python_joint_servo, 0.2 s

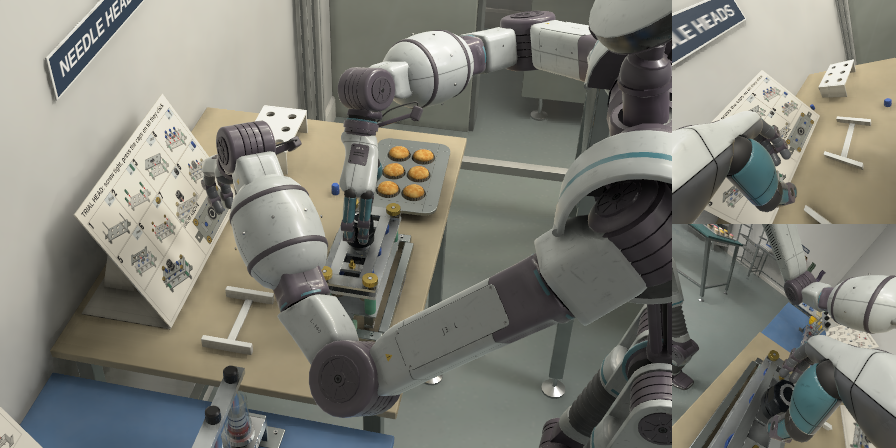R joints 63 54 -61 120 91 -67 -38, 504 -104 175, 3 1 -100, -7 100 0, 67, tips 21 15 153, 34 101 155, 9 102 154. L joints 59 17 -43 94 39 -82 13, 748 -43 193, 0 1 -100, -82 58 0, 38, tips 21 -29 153, 34 -87 154, 9 -87 154. Torso joints 554. Base. Camera 92 1259 1349, 25 -73 -64, -95 -30 -3
right.servo_j([1.100, 0.936, -1.060, 2.091, 1.594, -1.175, -0.664])
right.gripper.move(0.067)
right.move_thumb(0.021, 0.015, 0.153)
right.move_index(0.034, 0.101, 0.155)
right.move_middle(0.009, 0.102, 0.154)
left.servo_j([1.034, 0.298, -0.754, 1.646, 0.680, -1.428, 0.223])
left.gripper.move(0.038)
left.move_thumb(0.021, -0.029, 0.153)
left.move_index(0.034, -0.087, 0.154)
left.move_middle(0.009, -0.087, 0.154)
torso.move(0.554)
base.move(0.000, 0.000, 0.000)

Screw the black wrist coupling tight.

right.servo_j([1.146, 0.854, -1.076, 1.983, 1.753, -1.362, -1.016])
right.move_thumb(0.021, 0.014, 0.153)
left.servo_j([1.034, 0.299, -0.753, 1.647, 0.681, -1.428, 0.223])
left.move_index(0.033, -0.088, 0.154)
